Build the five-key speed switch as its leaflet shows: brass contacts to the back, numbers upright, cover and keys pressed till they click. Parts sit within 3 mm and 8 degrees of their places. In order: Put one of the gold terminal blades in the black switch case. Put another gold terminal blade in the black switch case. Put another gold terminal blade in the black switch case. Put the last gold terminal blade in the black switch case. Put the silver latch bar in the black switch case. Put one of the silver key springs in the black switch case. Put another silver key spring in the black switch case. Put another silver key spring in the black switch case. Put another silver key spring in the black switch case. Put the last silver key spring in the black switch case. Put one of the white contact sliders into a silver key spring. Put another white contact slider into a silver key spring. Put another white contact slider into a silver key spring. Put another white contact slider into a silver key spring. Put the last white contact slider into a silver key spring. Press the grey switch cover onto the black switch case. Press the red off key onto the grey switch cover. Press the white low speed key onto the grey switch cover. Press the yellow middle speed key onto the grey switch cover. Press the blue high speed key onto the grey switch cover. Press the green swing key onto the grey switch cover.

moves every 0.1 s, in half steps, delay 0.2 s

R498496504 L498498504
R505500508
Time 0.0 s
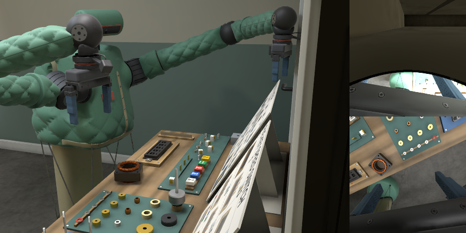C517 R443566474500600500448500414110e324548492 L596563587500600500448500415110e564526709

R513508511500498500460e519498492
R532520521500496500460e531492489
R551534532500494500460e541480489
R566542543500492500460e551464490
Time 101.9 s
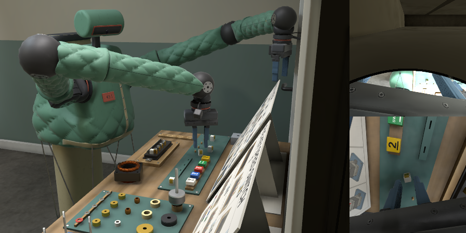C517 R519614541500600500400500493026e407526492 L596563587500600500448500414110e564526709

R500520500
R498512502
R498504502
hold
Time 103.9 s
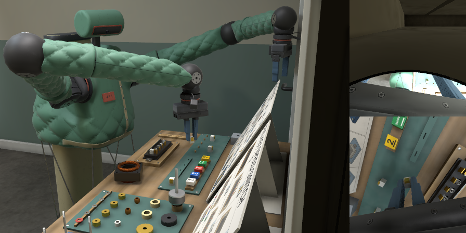C517 R511607541503600495406501466014e397525490 L596563587500600500448500415110e564526709

R432498504490442503500e453518488
R434498503488444503500e455518490
R434498503488444503500e455518492
R434498505488446503500
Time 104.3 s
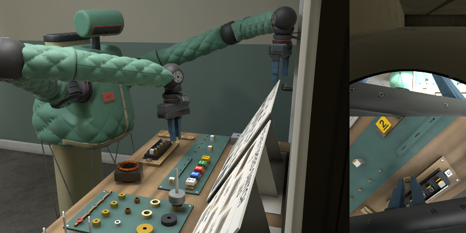C517 R495607541506599490431497428014e385528488 L596563587500600500448500415110e564526709

R440502505488452505500
R450510504490460505500
R466516503494478504500
R482518501498492502500
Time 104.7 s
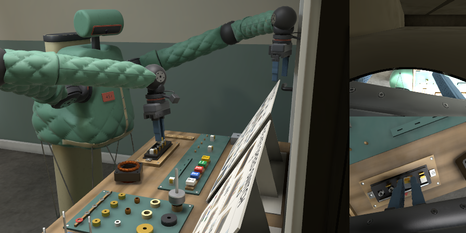C517 R484607542509598484459489410014e373532486 L596563587500600500448500415110e564526709

R492512503
hold
hold
hold
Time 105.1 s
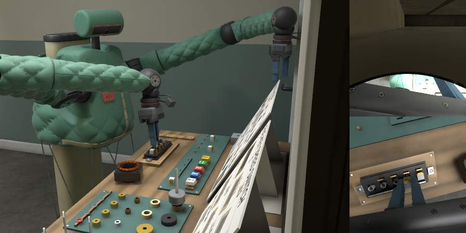C517 R479611542508598483468486406014e369535485 L596563587500600500448500415110e564526709

R500498504
R500500504
R500502502
hold
R500500498e508496501
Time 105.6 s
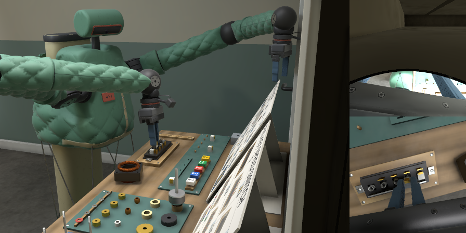C517 R479611542509598483468487406014e369535485 L596563587500600500448500415110e564526709

R504498496
R504498496508500505500
R502500498519500509500
R500502500517500507500
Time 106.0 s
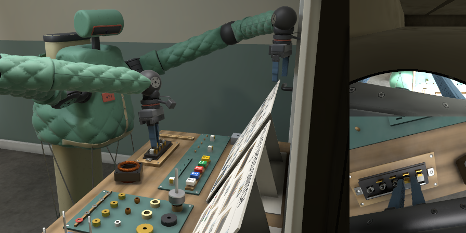C517 R479612541509598483468487406014e369534485 L596563587500600500448500415110e564526709

R498504502506500503500
hold
hold
hold
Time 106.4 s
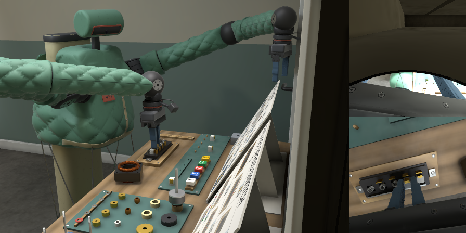C517 R480613541504600493469494405014e369537484 L596563587500600500448500415110e564526708

hold
hold
R498498504
R498500504
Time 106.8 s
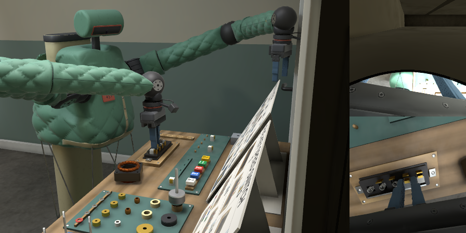C517 R480613541504600492469494405014e369537484 L596563587500600500448500415110e564526709

R500502502
R500502502
R498500506
R497500508502500500500
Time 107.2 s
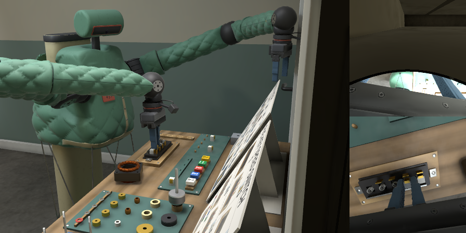C517 R479614541504600492469494405014e369537484 L596563587500600500448500415110e564526709

R497502506508500503500
R498504502515500507500
R500504502513500507500
hold
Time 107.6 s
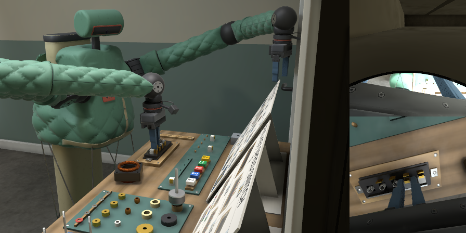C517 R479614541503600494469495405015e369538484 L596563587500600500448500415110e564526709

hold
hold
R498498502
R498500502500500500510
R498500502500500500504
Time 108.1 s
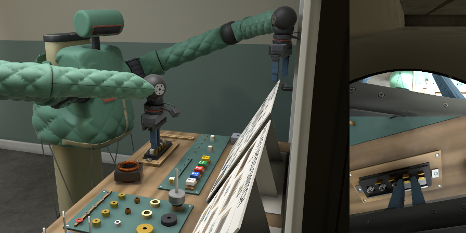C517 R479615541500600500469500405014e369539484 L596563587500600500448500415110e564526709

hold
hold
hold
hold
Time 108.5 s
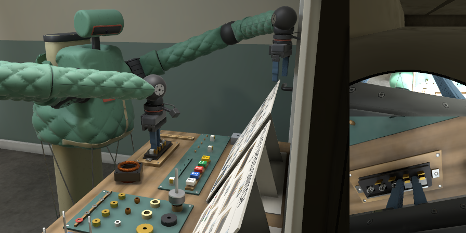C517 R479616541500600500469500405019e369539484 L596563587500600500448500414110e564526709

hold
R500484504
R502472504500500500507e512484505
R516468505500502500500e527478506
R537470509
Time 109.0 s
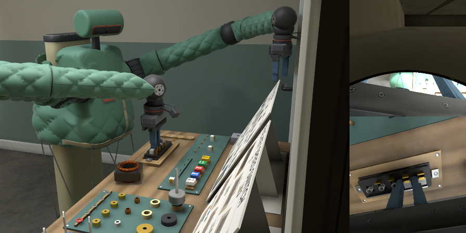C517 R479616541500600500469500405018e369539484 L596563587500600500448500415110e564526709

R567482515500504500500
R592490519500506500500
R606496523500506500500e624472520
R608496523500506500500e622474524
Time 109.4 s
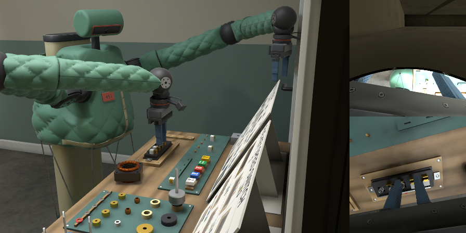C517 R485610542500600500468500405025e376534485 L596563587500600500448500414110e564526709

R608496523500506498500e619482526
R606496521500506498500e617490529
R596502520500506498500e605498528
R582508517500506498500e592506527
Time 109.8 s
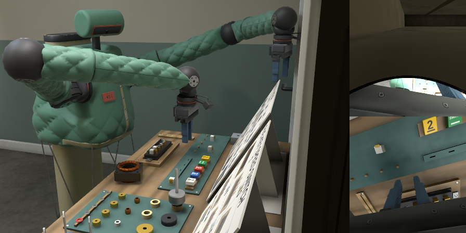C517 R510610546500600500463500407025e400528490 L596563587500600500448500415110e564526709

R553516512
R525518506
R506512502
hold
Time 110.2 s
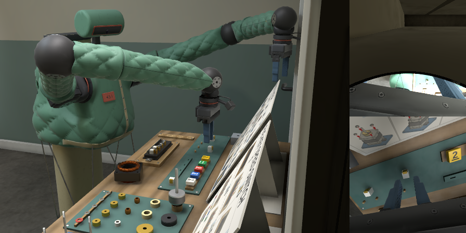C517 R526611549500600500460500408025e416527495 L596563587500600500448500415110e564526709

hold
hold
R500508502
R500516502
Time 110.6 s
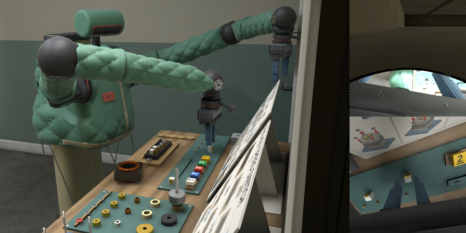C517 R528614550500600500460500408025e418528495 L596563587500600500448500415110e564526709

R498522502
R498520500
R498514500
R498504502
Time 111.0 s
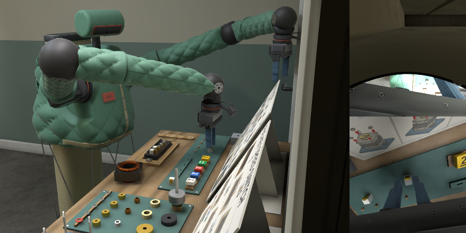C517 R528617550500600500460500408025e418529494 L596563587500600500448500414110e564526709

hold
R498496502500502500484
hold
hold
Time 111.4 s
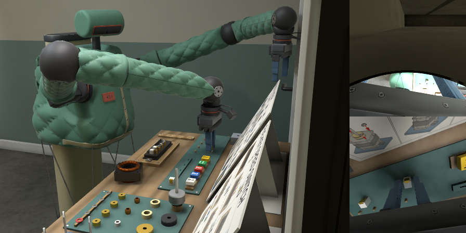C517 R528619549500600500460500408025e419531494 L596563587500600500448500415110e564526709

R498498502
hold
hold
hold
hold
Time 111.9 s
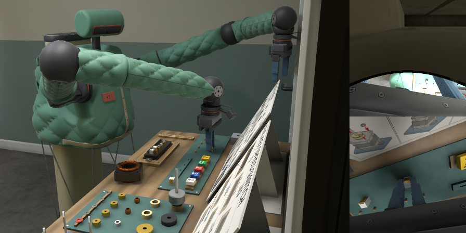C517 R528619549500600500459500409014e418530494 L596563587500600500448500415110e564526709

R500486502
R498474502e511492507
R496456502498498500500
R490446503
R472448500496498498500
R450466498494496497500
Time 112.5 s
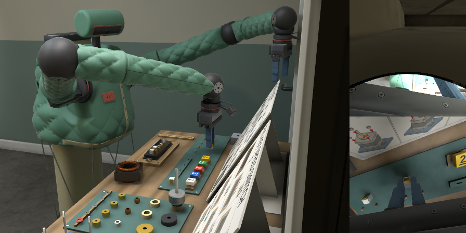C517 R528615549500600500459500409014e418528495 L596563587500600500448500415110e564526709

R426480498492496495500e447492488
R408492500490494497500e437494485
R398494500490494497500e428500484
R400496500490494497500e426508482
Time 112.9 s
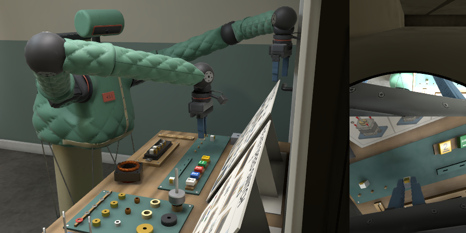C517 R521607549502600497461498408014e408524493 L596563587500600500448500415110e564526709

R400498500488494497500e426512482
R400498498488494497500e424514484
R410502499490496497500e433516487
R426510500492496497500e447520490
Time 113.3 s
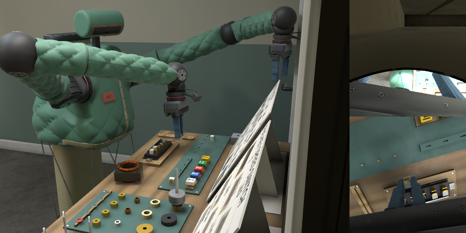C517 R500607549506599489465492407014e390525489 L596563587500600500448500414110e564526709

R452518502
R476518504
hold
R498502502
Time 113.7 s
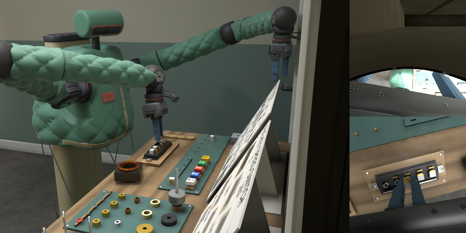C517 R482609548510598483468486406014e376528487 L596563587500600500448500414110e564526709

hold
hold
R500498502
R500502502
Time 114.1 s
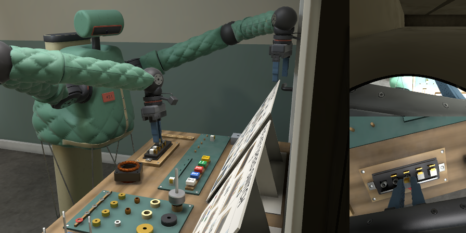C517 R481611548509598483468486406014e376529487 L596563587500600500448500415110e564526708

R500502502
R500502500
R502500498
R504498496502500502500
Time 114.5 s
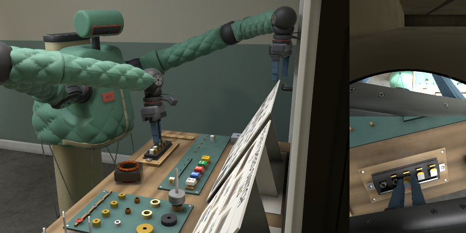C517 R481612548509598483468486406014e376529487 L596563587500600500448500415110e564526708

R504498496510500505500
R502500496519500509500
R500504500515500507500
R498506502504500504500
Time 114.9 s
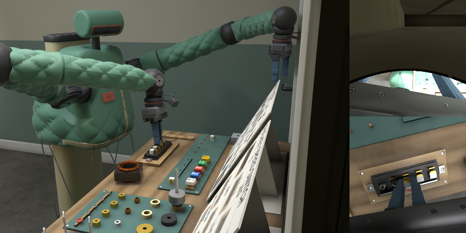C517 R482612547508598484468487406014e376530486 L596563587500600500448500415110e564526708

hold
hold
hold
hold
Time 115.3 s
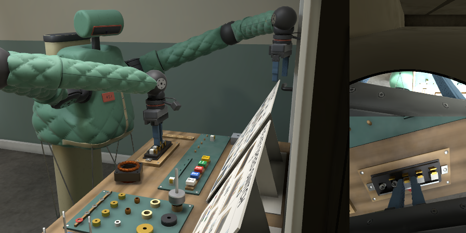C517 R482613547504600493469494405015e375533486 L596563587500600500448500415110e564526708

R498500502
R498502502
R500502502
R500502502
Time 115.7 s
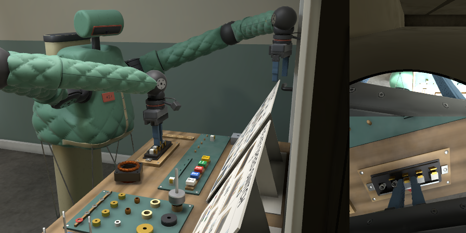C517 R481613547504600493469494405014e375533486 L596563587500600500448500415110e564526708

R498502504
R497502508500500500500
R497504506508500505500e512502499
R498506504515500509500
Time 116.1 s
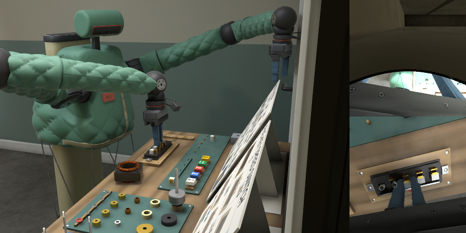C517 R481614547504600492469494405014e375533485 L596563587500600500448500415110e564526708

R498504502513500507500
hold
hold
R498496504500500500500
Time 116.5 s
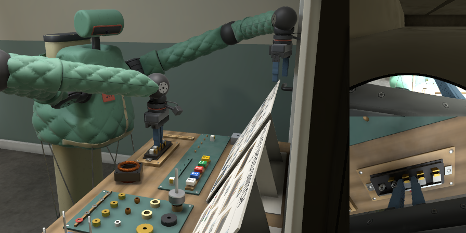C517 R481615548500600500469500405014e375534485 L596563587500600500448500415110e564526708

hold
R500498502
R500500502500500500510
R498500502500500500504
R498498502
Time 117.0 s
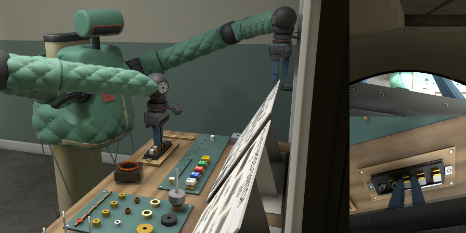C517 R481615548500600500469500405014e375534485 L596563587500600500448500415110e564526709

hold
hold
hold
hold
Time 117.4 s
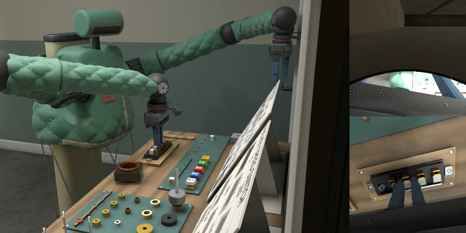C517 R481615548500600500469500405016e375534485 L596563587500600500448500415110e564526709

hold
R500486502
R502474504500500500507
R513468511
R530472522500502500500
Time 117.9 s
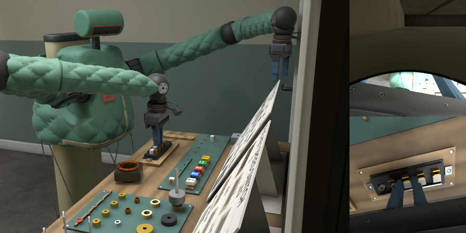C517 R481616547500600500469500405018e375534485 L596563587500600500448500415110e564526709

R555482536498504500500e582468515
R576490548498504500500e608464521
R587494555500504500500e621468528
R591496559500506500500e625474532
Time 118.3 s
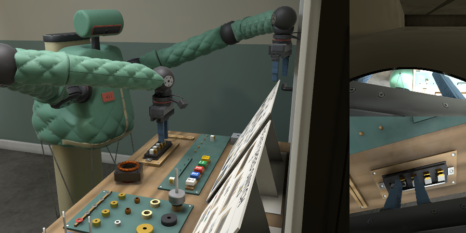C517 R488610551500600500467500405025e383529487 L596563587500600500448500414110e564526709

R593496559500506498500e623482536
R593496559500506498500e620486538
R591496557500506498500e614492541
R589498557500506498500e612496545
